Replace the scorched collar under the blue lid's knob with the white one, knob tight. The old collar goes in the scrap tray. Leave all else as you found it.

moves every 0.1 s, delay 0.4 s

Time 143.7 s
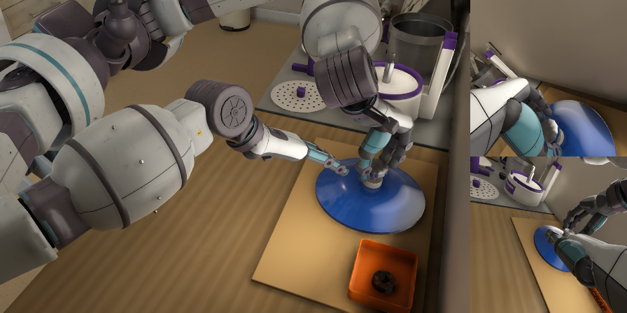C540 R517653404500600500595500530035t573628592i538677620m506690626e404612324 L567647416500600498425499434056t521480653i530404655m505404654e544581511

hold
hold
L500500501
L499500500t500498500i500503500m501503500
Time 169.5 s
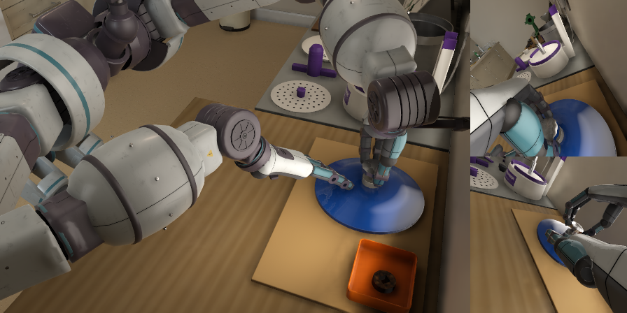C540 R520664405501600500595499530036t573628592i538677620m506692623e406615324 L566648416500600500493500400043t522475654i530411655m506412655e536577495

L500500500500502501500
Rm500490513 L500500500500504500500
Rm500489514 L500500500500511500500
Rm500488514 L500500499500518500500
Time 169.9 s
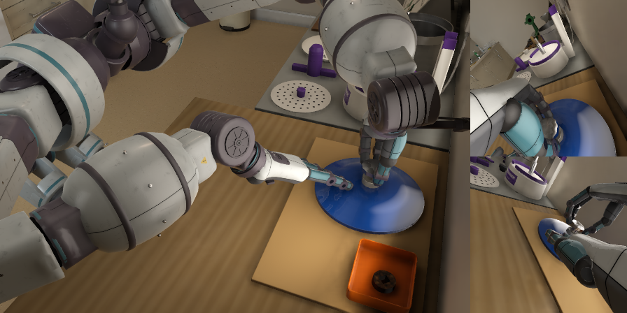C540 R520667405503600500595497530038t573628592i538677620m506695618e404617324 L566648416501600500493500400039t522472653i530413654m505413654e536577495

Rm501487514 L500500499500527500500e499487514
Rm501487514 L500500499500534500500
Rm501487514 L499500499500540500500
L499500499500544500500e505487535
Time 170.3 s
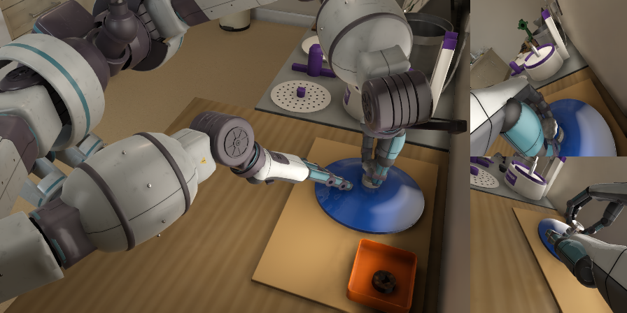C540 R520666405504600500595496530037t573628592i538677620m506694620e404617324 L566648416500600500481500402039t522473653i530413655m506413654e536576496

Rm501488514 L499500500499546500500e513500543
Rm501487514 L499500500499546500500
Rm501487514 L500500500499545501500e521521550
L499500500499543500500e521527549
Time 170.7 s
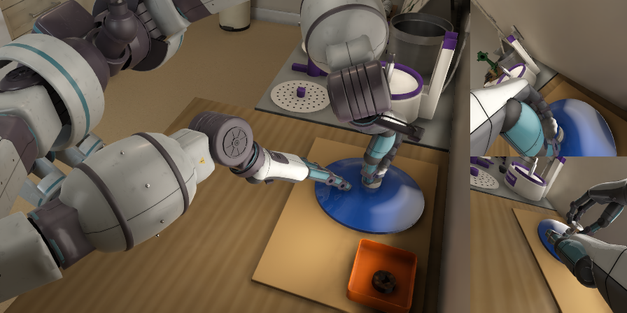C540 R520666405504600501595496530036t573628592i538677620m506692622e403617324 L566648415500600501433500425039t522472653i530413655m506413654e537571503

Rm501487513 L500500500499534500500e518530540
L500500500499525501500e513526529
L500500500499521501500
Rm500487513 L500500500499520500500
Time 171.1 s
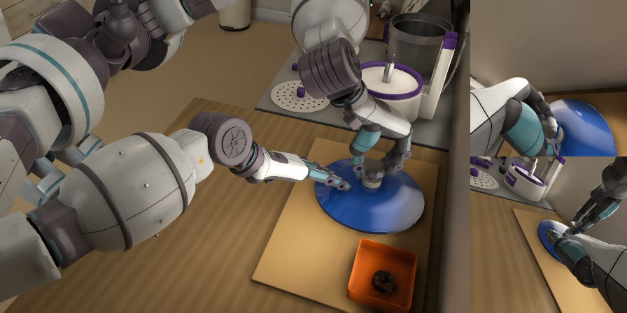C540 R520666405505600501595495530036t573628592i538677620m506691625e403617324 L566648415500600501401500484039t522472653i530413655m506413655e543574522

Rm500487513 L500500500500520500500
L500500500500520501500
L500500500499521501500
L500500500499519501500e502508519
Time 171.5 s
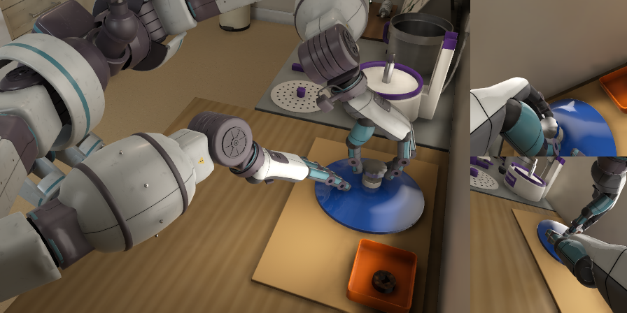C540 R520666405505600501595495530035t573628592i538677620m507690625e403617324 L565648415500600500403500523039t523472653i530413655m506413655e549584536

L501500500500512500500
R499507499m500487513 L501500500500504500500t500474493
hold
hold
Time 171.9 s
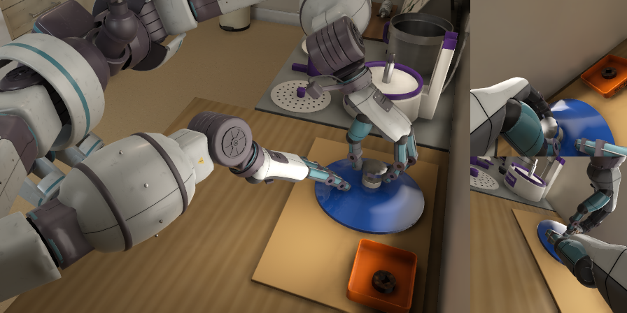C540 R520666405505600501595495530035t573628592i538677620m506690625e403617324 L565649416500600500414500552039t523472653i530413655m506413655e551589544

Rm500486513
hold
L500500500500504500500
L500500500500511500500
Rm501486514 L501500500500516500500
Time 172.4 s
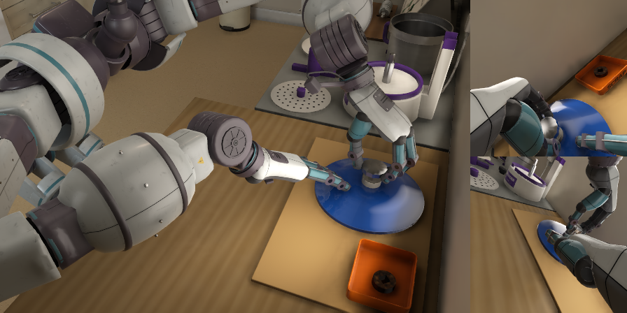C540 R520666405506600501595495530035t573628592i538677620m506690625e403617324 L565648416500600500418500557039t522472653i530413655m506413655e551590547

L501500500500518500500
L500500500500519501500e501508511
Rm501487513 L500500500500519501500
L501500500500518500500
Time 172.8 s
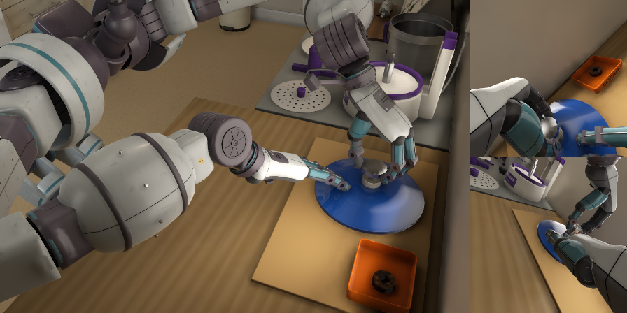C540 R520666405506600501595494530035t573628592i538677620m506689626e403617324 L565649416500600500425500566039t522472653i530413655m506413655e551591548

L501500501500518500500
Rm500487513 L501500500500514500500
L501500500500507501500
hold
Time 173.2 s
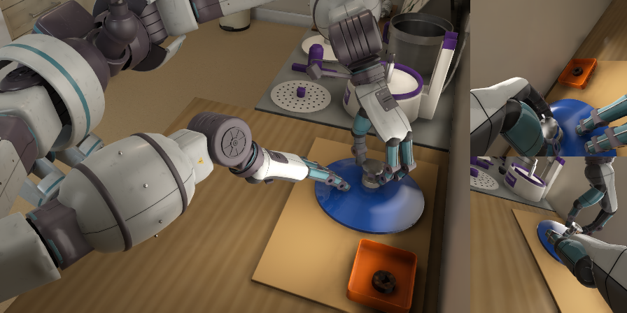C540 R520666405506600501595494530035t573628592i538677620m507689626e403618324 L565649416500600500446500584039t522472653i530413655m506413655e552595553

L501500500500500500500
hold
hold
R500505500 L501500500500502500500
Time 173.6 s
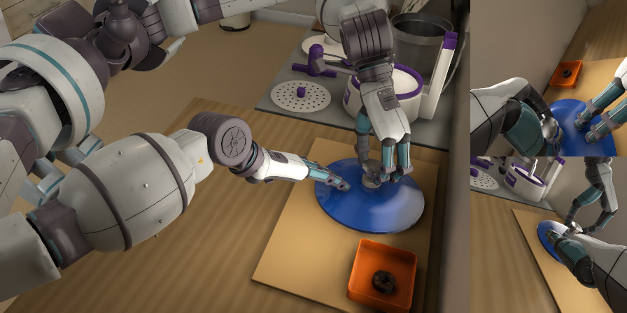C540 R520666405506600501595494530035t573628592i538677620m506689626e403618324 L565649416500600500460500592039t522472653i530413655m506413655e553599555

R501502500 L501500500500504500500
R501501500 L501500500500510500500e501504500
R501500500 L500500500501518500500
Rm500490510 L500500501501525500500
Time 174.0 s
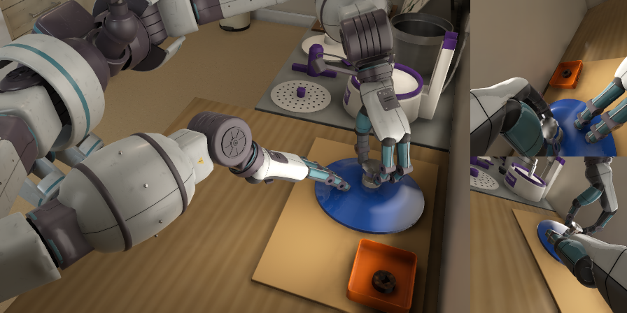C540 R520666405506600501595494530035t573628592i538677620m506689626e403618324 L565649416500600500460500592039t522472653i530413655m506413655e553599555

Rm500492508 L501500501500531500500e505522493
Rm500493507 L501500501500535501500
L501500501500538501500e505524481
Rm500493507 L501500501501541500500
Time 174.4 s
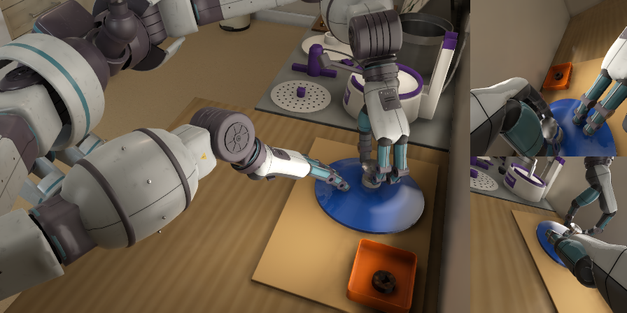C540 R520664405504600500595496530033t573628592i538677620m507686630e404616324 L565649416500600501479500598039t522472653i530413655m506413655e553602555

Rm500494506 L501500501501541500500
L501500501501533501500e501510470
Rm499495505 L501500501501525500500
R500504500 L500500501501520500500
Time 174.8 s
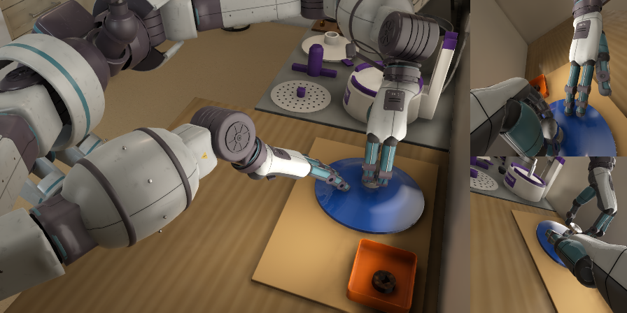C540 R520664405504600500595496530033t573628592i538677620m507686630e404616324 L565649416500600500532500595039t522472653i530413655m506413655e556612550

Rm499496504 L500500501501516500500
Rm499497503 L500500500501509500500
L500500500501503500500
Rm499498502
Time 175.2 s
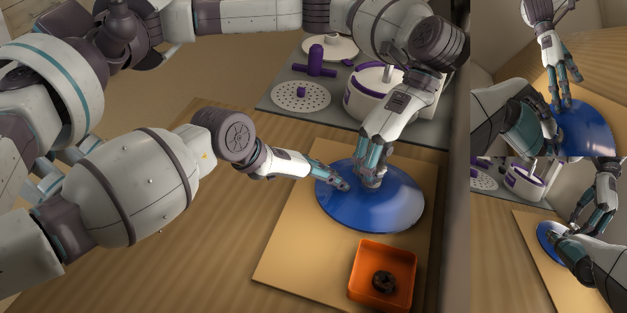C540 R520664405504600500595496530033t573628592i538677620m507686630e404616324 L565649417500600499571500570039t521472653i530413655m506413655e556617537

Rm499499501
Lt500480496i500514497m500508498
Rm498499501 Lt500493499i500505499m500503499
Rm498499501 L501500501t500501500i500499500m500499500
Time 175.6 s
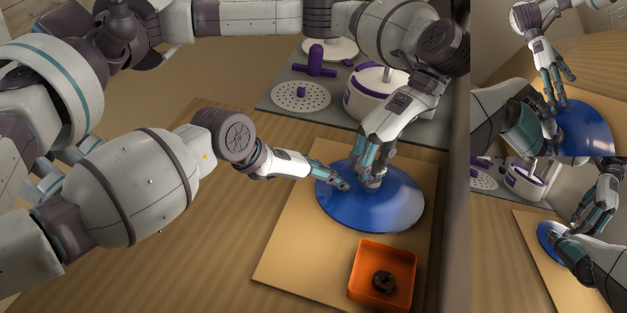C540 R520664405503600500595497530034t573628592i538677620m507687629e404616324 L565649417500600500579500562039t521472653i530413655m506413655e556618532

Rm498500500 L503500501500499500500
L505500501500497500500i500499500m500499500
L504500500500491500500t500501500e500495510
L503500500500485500500t500503500i500499500m500498500
L502500500500476500500t500506500i499494499m501494499
L501501500500468500500i499493499m501493499e500493531
Rm500498502 L500500500499463500500m500496499
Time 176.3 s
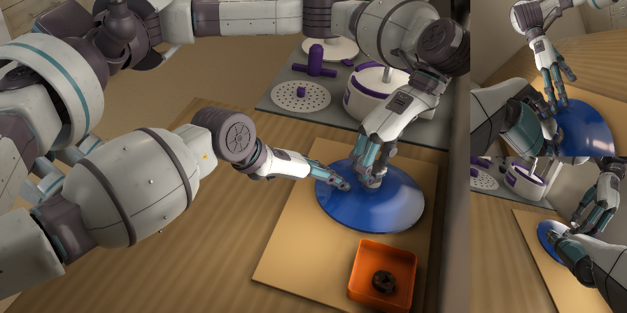C540 R520664405503600500595497530035t573628592i538677620m506689627e405616324 L566648417500600500578500563044t521474653i530410655m505410655e556618533

L500499499499459499500i500499500m500499500e496479535
L500500499499459499500
L499500499499460500500e493470522
Rm501498503 L499500499498462500500i500501500
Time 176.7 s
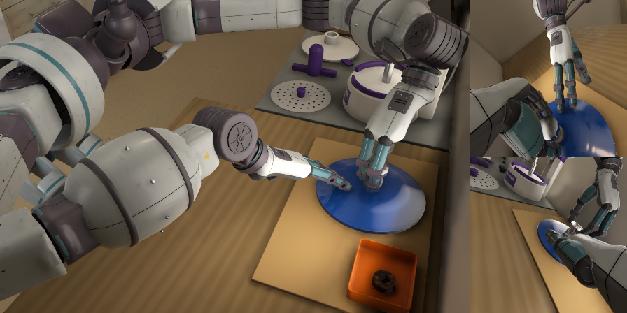C540 R520665405502600500595498530035t573628592i538677620m505690625e405616324 L566649417500600501552499585053t521478653i530405654m506405654e556615542

L500499499499463499500
L500501499499464499500e494473497
L500500498499464499500
L500500498499463500500e494474485
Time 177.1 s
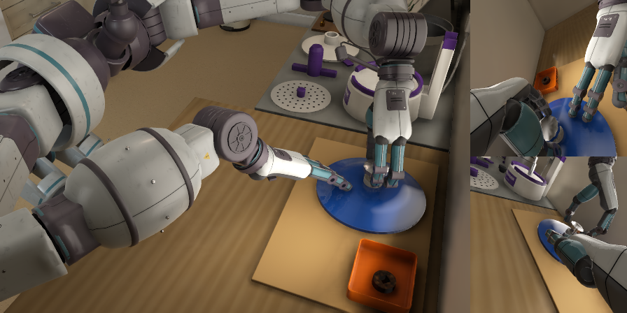C540 R520665405502600500595498530035t573628592i538677620m505690625e405616324 L566649416499600502495498600056t521480653i530404654m506404654e554605553

R500502500500500502500 L500501498500461500500
L500500498501459499500
Rm501497503 L501499499501456499500e494478462
L501500499501453499500e492478455
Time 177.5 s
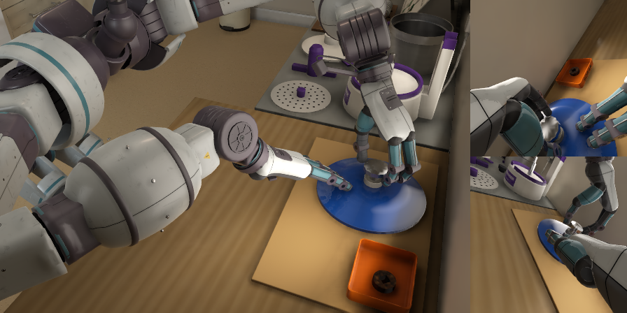C540 R520665405502600500595498530036t573628592i538677620m506691625e405616324 L566648416499600500444499583056t521480653i529404654m506404654e552594553

L501500499501450499500
Rm501496504 L501501499501448499500e490488445
L501501499501447499500
L501500499502446500500e490502444
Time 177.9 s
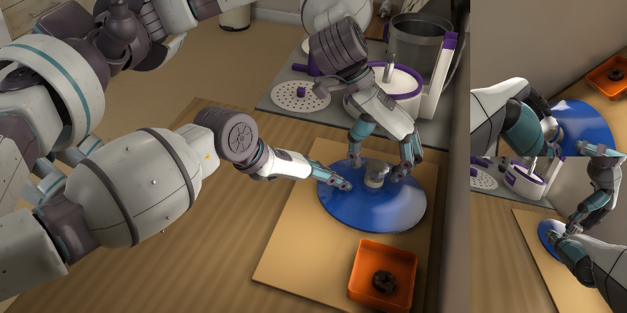C540 R520665405502600501595498530036t573628592i538677620m506691625e405616324 L567648416498600500406499535056t521480653i529404654m506404654e549585541

Rm500496505 L501501500502445500500e487500447
L501501500502446500500e481490451
L500500500502449500500e479487457
L500499500501456500500e481488465
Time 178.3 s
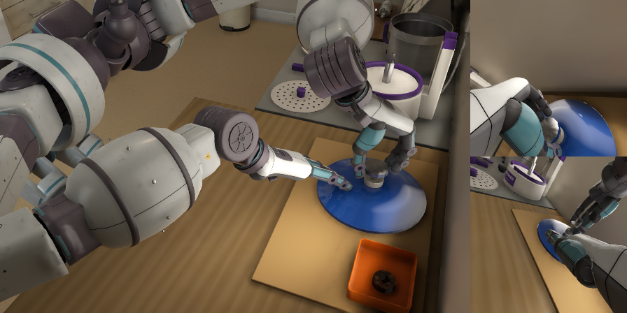C540 R520665405502600500595498530035t573628592i538677620m507690625e405616324 L567648416499600498408499460056t521480653i529404654m506404654e546580520

Rm499496505 L500500500501471500500
L501499500501485500500e495500489
hold
L500500500500499500500
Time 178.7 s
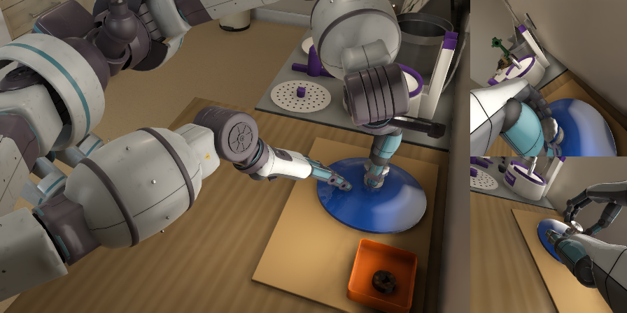C540 R520665405502600501595498530035t573628592i538677620m507690625e405616324 L568648416500600499464499407056t521480653i529404654m506404654e539578500

Rm500497503 L500501500
hold
hold
R499505500m500496504 Lt500499500
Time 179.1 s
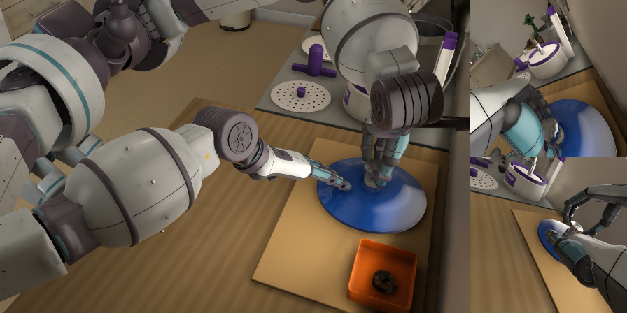C540 R520665405502600501595498530035t573628592i538677620m506690626e405616324 L568648416500600500492500400056t521480653i529404654m506404654e536576495

R498507500 L501501499t500496500i500504500m500504500
R498509499 Lt500495500m500505500
R498510499 Li500504500m500505500
Rm500493508 Lt500496500i500504500m500505500
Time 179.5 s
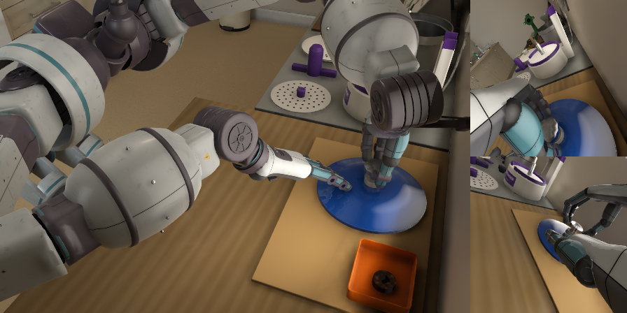C540 R520665405502600501595498530035t573628592i538677620m506690625e405616324 L568648416500600500492500400056t521480653i529404654m506404654e536576495

Lt500496500i500504500m500505500
Li500504500m500505500
Lt500499500i501500500m499500500
Rm501491510 Lt501490498i500505499m500502499
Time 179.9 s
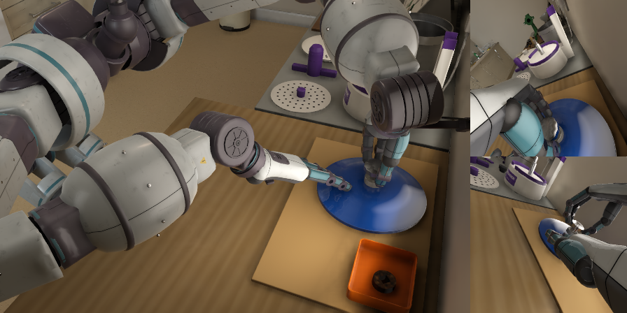C540 R520666405503600501595497530037t573628592i538677620m506693621e404617324 L568648416500600500492500400047t521476653i529408654m506408654e536577494

Rm501491511 Lt502480496i500512498m500505498
Rm501490511 Lt502473493i499516496m501509497
Rm501490512
Rm501488513 L500500500500501500500t502473493i500517496m500510497
Rm501488514 L500500500500504500500i500517496
Rm500487515 L500500500500511500500
Rm500486515 L501500499500519500500
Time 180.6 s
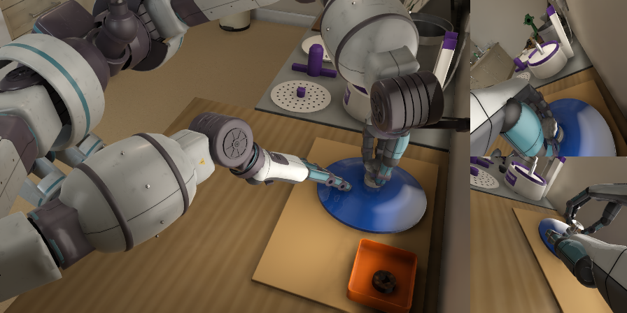C540 R519667405504600501595496530037t573628592i538677620m506693621e403617324 L568648416500600500492500400040t521472653i530412654m506412654e536577494

L501500499500527500500e499487513
Rm500486514 L500500499500533500500
L500500499500530500500
Rm500487513 L501501499500525500500
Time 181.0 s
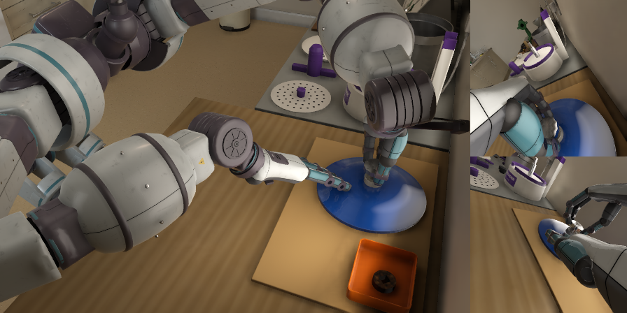C540 R520666405505600501595495530036t573628592i538677620m506692623e403617324 L568648416500600500481500402039t522472653i530412654m505413654e536576495

Rm501487513 L501501499500522500500e501491518
L501501500500521499500
L501501500499521500500e506499520
L501501499499521500500t497474493e513511523
